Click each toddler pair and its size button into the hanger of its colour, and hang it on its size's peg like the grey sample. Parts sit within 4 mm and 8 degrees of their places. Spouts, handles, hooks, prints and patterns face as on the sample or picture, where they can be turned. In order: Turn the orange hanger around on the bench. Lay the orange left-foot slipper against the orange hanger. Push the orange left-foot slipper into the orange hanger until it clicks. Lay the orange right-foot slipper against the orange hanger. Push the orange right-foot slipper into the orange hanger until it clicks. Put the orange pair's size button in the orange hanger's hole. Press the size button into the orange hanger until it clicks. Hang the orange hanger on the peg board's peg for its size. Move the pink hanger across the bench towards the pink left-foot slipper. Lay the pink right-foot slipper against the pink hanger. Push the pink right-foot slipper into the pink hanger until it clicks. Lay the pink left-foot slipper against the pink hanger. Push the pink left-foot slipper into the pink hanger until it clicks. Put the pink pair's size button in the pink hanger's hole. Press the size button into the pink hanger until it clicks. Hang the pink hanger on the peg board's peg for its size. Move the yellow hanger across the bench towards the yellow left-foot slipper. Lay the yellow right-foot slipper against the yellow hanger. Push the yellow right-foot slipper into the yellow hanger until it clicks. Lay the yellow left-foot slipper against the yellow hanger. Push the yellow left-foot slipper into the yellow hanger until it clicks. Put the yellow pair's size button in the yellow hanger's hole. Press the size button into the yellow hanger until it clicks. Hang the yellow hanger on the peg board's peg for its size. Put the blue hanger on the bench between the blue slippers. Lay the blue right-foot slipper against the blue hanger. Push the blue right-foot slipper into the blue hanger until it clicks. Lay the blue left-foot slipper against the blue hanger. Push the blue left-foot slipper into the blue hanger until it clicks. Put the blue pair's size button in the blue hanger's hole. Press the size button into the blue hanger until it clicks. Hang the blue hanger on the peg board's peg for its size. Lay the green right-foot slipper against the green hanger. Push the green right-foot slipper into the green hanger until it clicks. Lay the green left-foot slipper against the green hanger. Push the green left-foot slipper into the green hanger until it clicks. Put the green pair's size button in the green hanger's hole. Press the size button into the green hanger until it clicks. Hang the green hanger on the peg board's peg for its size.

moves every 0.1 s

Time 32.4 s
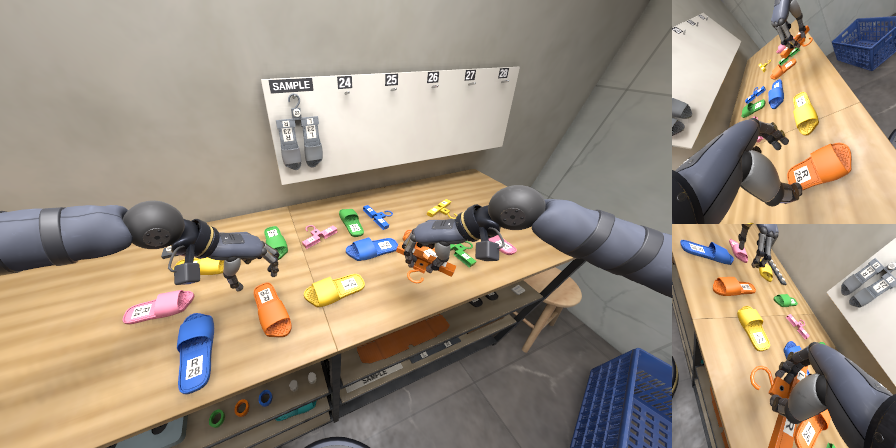C540 R550602334500600500417500556024t516526624i524564625m506564625r490543556l478542551e631560270 L455603325500600500418500442060t515490624i524416625m506416625r490460566l479461560e374534265 E494540

hold
hold
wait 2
R497503502500505500500t500512498
R494506505500512500500
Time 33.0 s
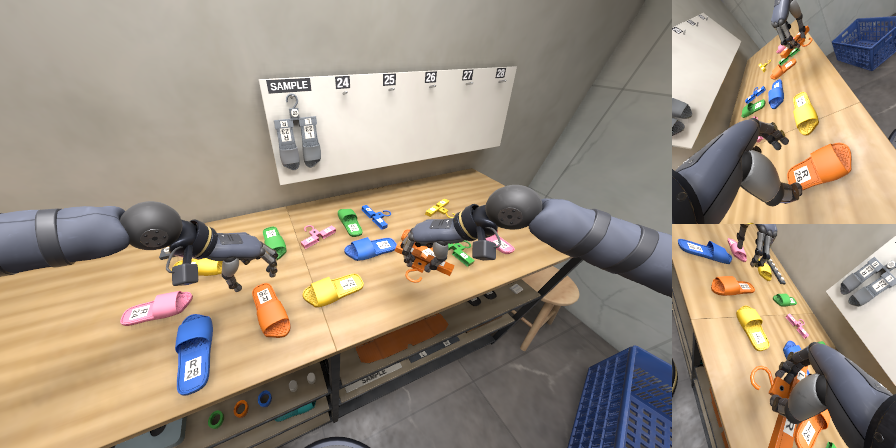C540 R549603334500600500418500557024t516526624i524564625m506564625r490543556l478542551e630560271 L455603324500600500419500442060t515490624i524416625m506416625r490460566l479461560e373534265 E494540

R491508507500519500500
R490510508500524500500
R489511509500530500500
R488511509500534500500
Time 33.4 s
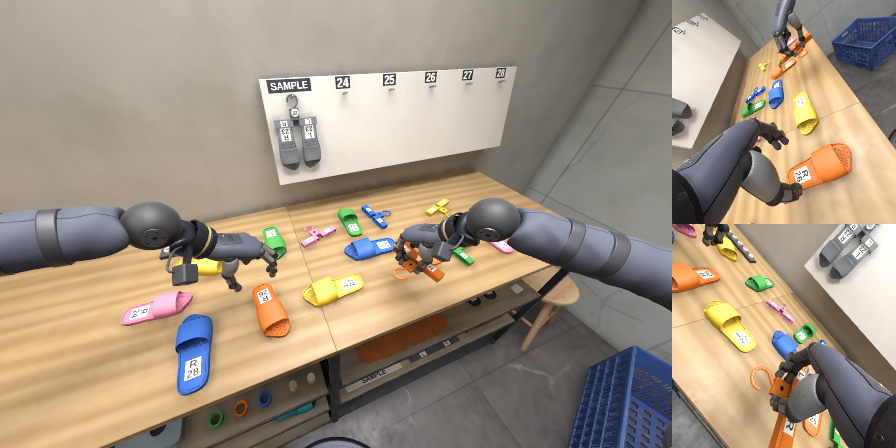C540 R545607338500600499444501583024t515526625i524564625m506564625r490543556l478542551e627562277 L455603324500600500419500442060t515490624i524416625m506416625r490460566l479461560e373534265 E494540

R487511510501536500500
R488511510501536500500
R489511510501537500500e472511534
R489512509500537500500e467511535
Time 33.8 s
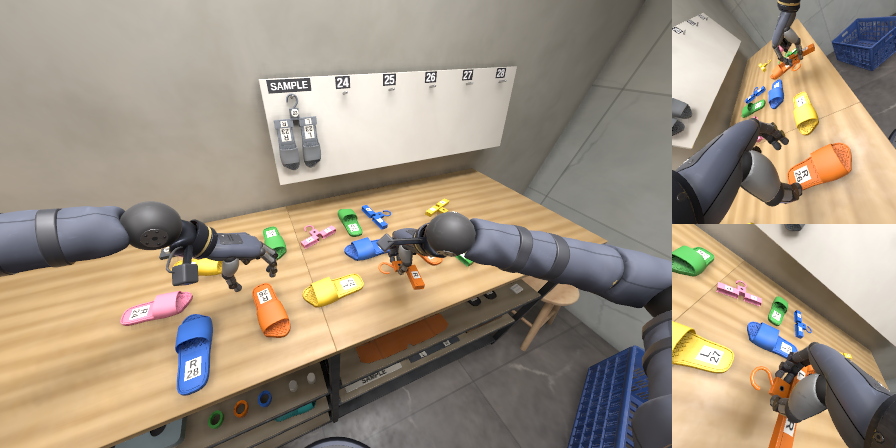C540 R540612342500600500494500600024t515526625i524564625m506564625r490543556l478542551e618567290 L455603324500600500419500442060t515490624i524416625m506416625r490460566l479461560e373534264 E494540

R489514508500537500500e465514533
R490517507500536500500e463517529
R492522506500531500500e467518522
R495525504500524500500
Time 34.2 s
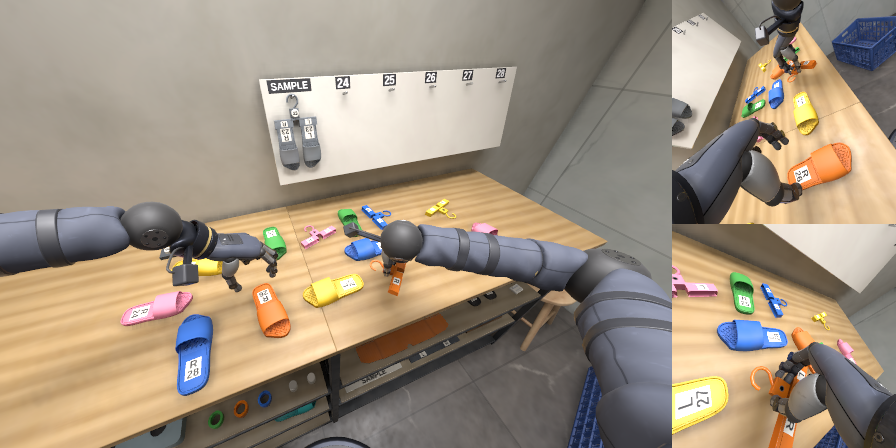C540 R536618345499600500540500592024t515526625i524564625m506564625r490543556l478542551e603574302 L455603324500600500419500442060t515490624i524416625m506416625r490460566l479461560e374534265 E494540

R498527502500513500500
R499525501
R500520500500501500500
R500514499
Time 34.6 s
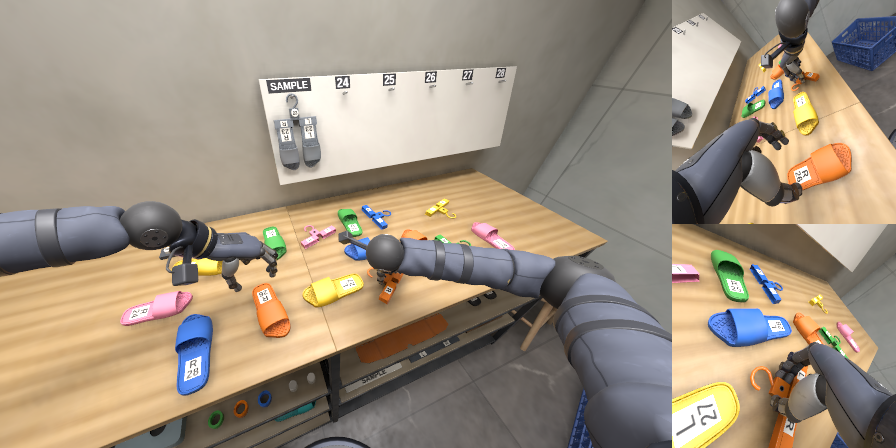C540 R535630346499600500555500583024t515526625i524564625m506564625r490543556l478542551e599580303 L455603324500600500419500442060t515490624i524416625m506416625r490460566l479461560e373534265 E494540

R500507500
R500503500
hold
hold
R501500500t501506498i499497499m500498499
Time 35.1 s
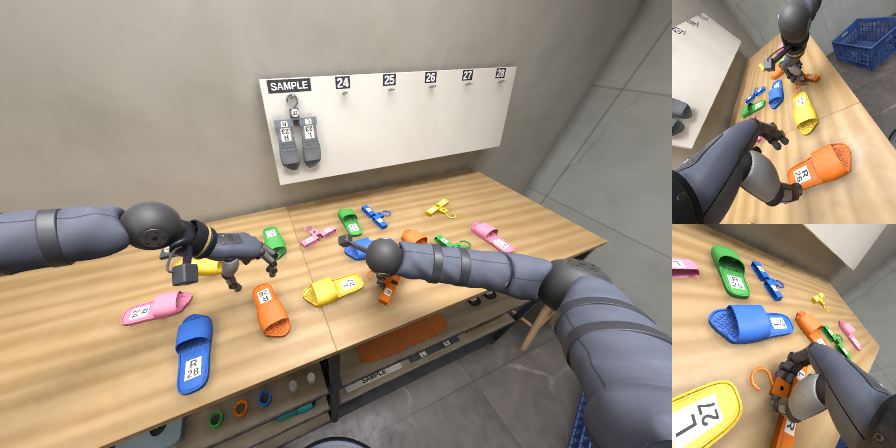C540 R535632346499600500555500583024t515526625i524564625m506564625r490543556l478542551e599581303 L455603324500600500419500442060t515490624i524416625m506416625r490460566l479461560e373534265 E494540

Rt499500500i500499500m500499500
R500500500t500498500i500501500m500501500
R500499500t500497500i500503500m500503500
R500492500t500497500i500504500m500504500
R500484500t500493500i500509500m500509500r500499502l500500502
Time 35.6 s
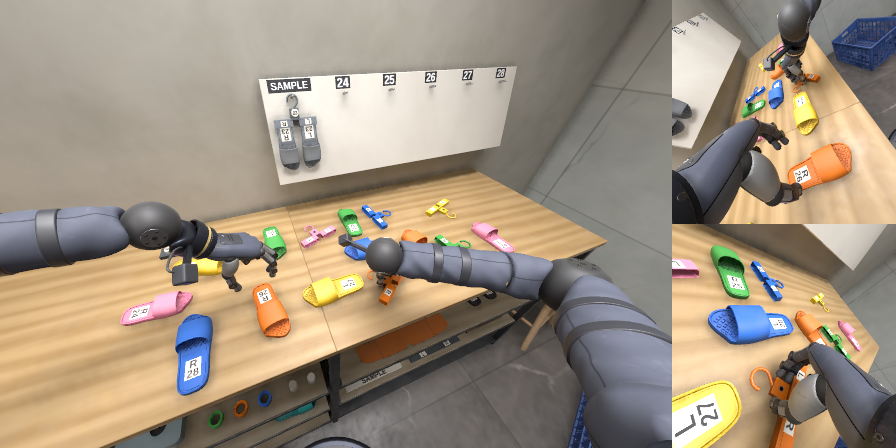C540 R535631346499600500555500583030t515522624i524567625m506568625r490543556l478542551e599580303 L455603324500600500419500442060t515490624i524416625m506416625r490460566l479461560e373534264 E494540

R500473500t500487500i500516500m500515500r501497503l500499504e501486504
R504466502500502499500t500485500i500518500m500518500r500498506l500499503e501482505
R517468512499507499500r500499504l501498505e504484502
R531476524497513499500e506485500
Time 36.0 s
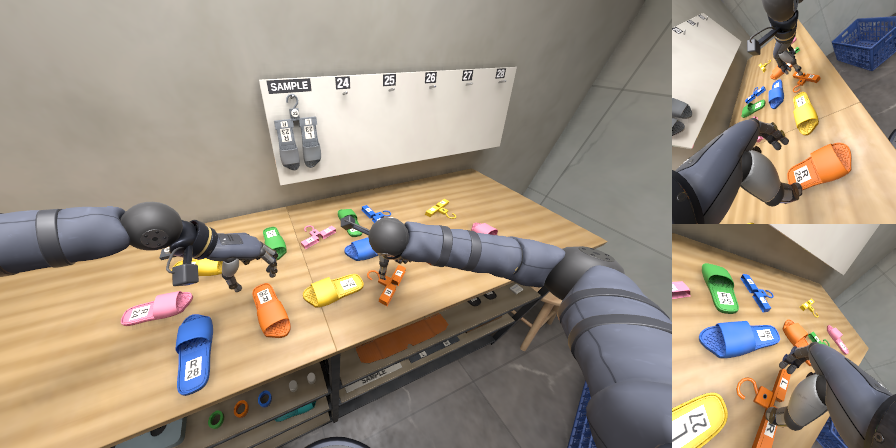C540 R538618348500600500559500581064t515508625i524586626m506586625r490540561l478540555e600574304 L455603324500600500419500442060t515490624i524416625m506416625r490460566l479461560e374534265 E494540

R541485532496517498500r500500502
R545494535497518497500r500500502l500500502
R545503535497519497500r500500502
R543507534498518497500r500500502
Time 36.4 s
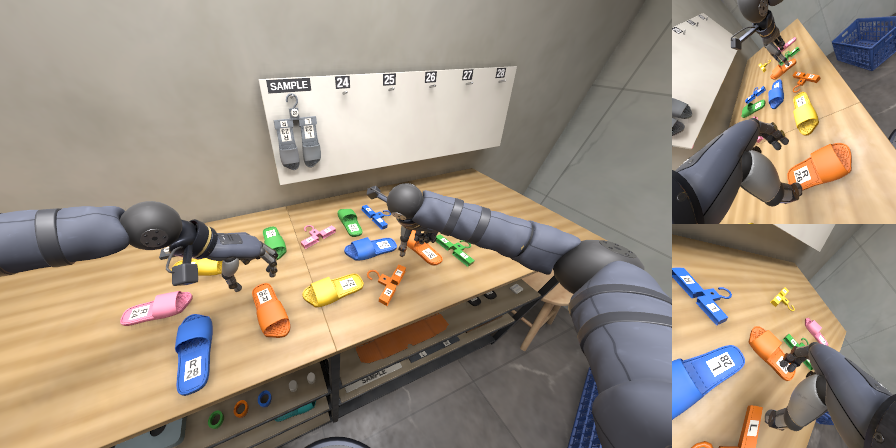C540 R557615362502600494579502562067t515506625i524588626m506588625r490540563l478539559e602571304 L455603324500600500419500442060t515490624i524416625m506416625r490460566l479461560e373534264 E494540

R537510529499515497500r500500502l501500501
R530511523499511497500r500500502e495498504
R522509517499507498500
R515505512500504499500
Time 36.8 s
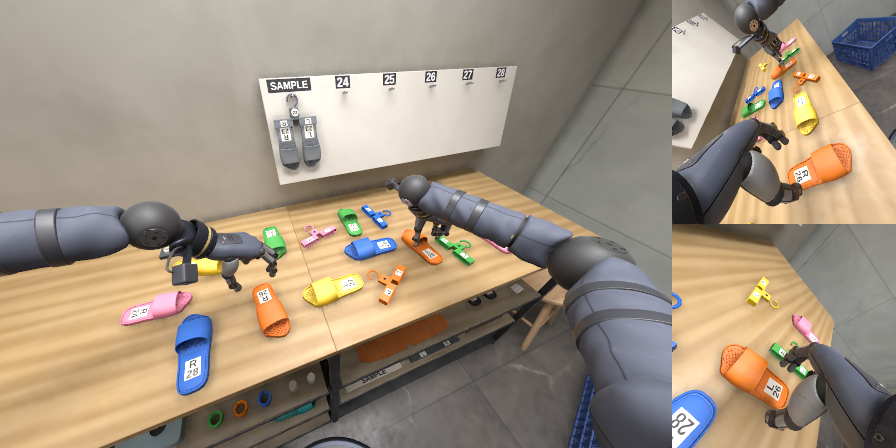C540 R570619373504599490588501547067t515506625i524588626m506588625r490540566l479539560e600570305 L455603324500600500419500442060t515490624i524416625m506416625r490460566l479461560e373534264 E494540

R507503506
hold
hold
R500509498
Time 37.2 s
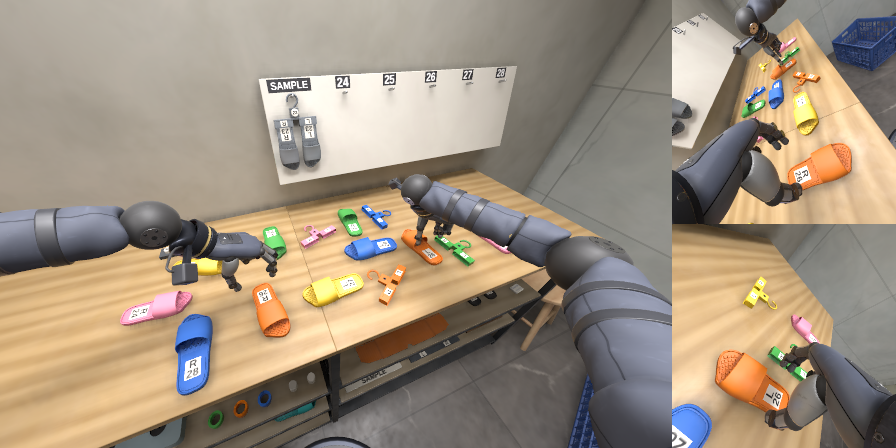C540 R572620374505599491589500546067t515506625i524588626m506588625r490540566l479539560e600570305 L455603324500600500419500442060t515490624i524416625m506416625r490460566l479461560e373534264 E494540

R500519497
R501524497
R501523498
R500519499
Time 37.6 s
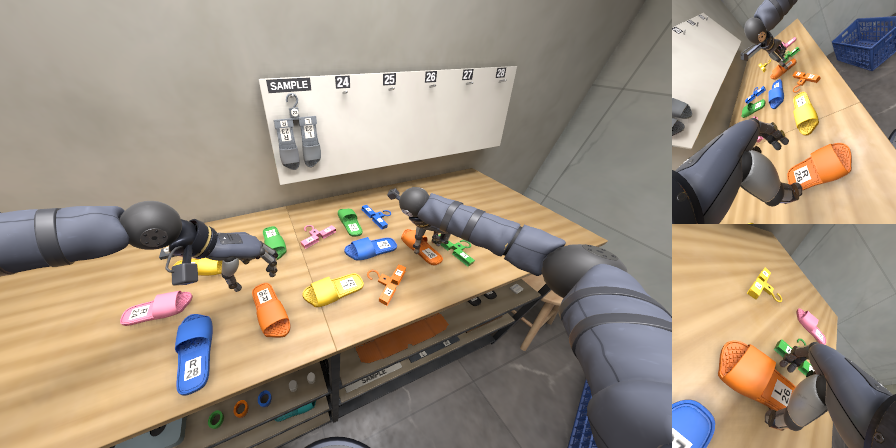C540 R573629373505599491589500546067t515506625i524588626m506588625r490540566l479539560e600574304 L455603324500600500419500442060t515490624i524416625m506416625r490460566l479461560e373534264 E494540

R500512499
R500505499
hold
hold
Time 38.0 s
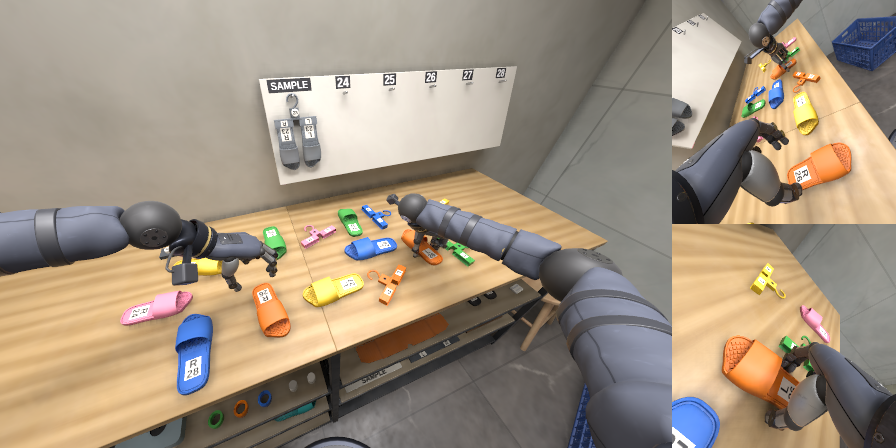C540 R573632373505599491589500546067t515506625i524588625m506588625r490540566l479539560e599576304 L455603324500600500419500442060t515490624i524416625m506416625r490460566l479461560e374534265 E494540

Rt500503500i499496500m500496500
Rt500504500i499495500m500495500
Rt500504500m500495500
Rt500504500i500495500m500495500
Rt500504500i500495500m500495500
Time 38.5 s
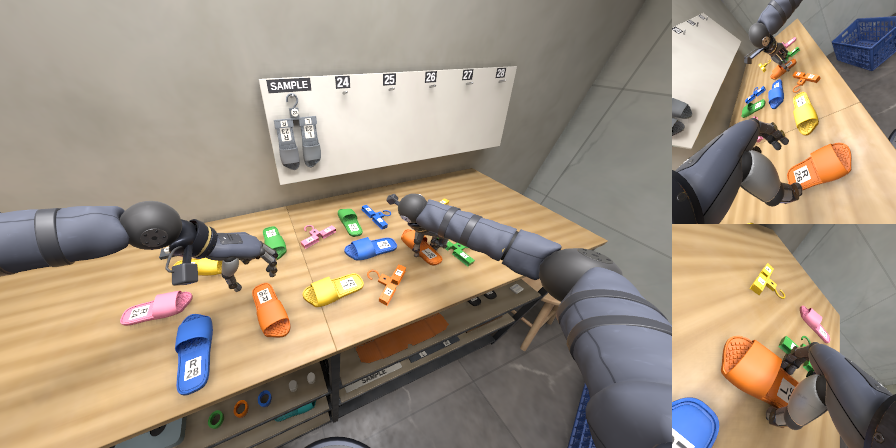C540 R573632373505599491589500546060t515509625i523586625m506583625r490540566l479539560e599576304 L455603324500600500419500442060t515490624i524416625m506416625r490460566l479461560e373534265 E494540

R500502500t500504500i500495500m500495500
Rt500499500i500495500m501500500
Ri500495500
Ri500495500
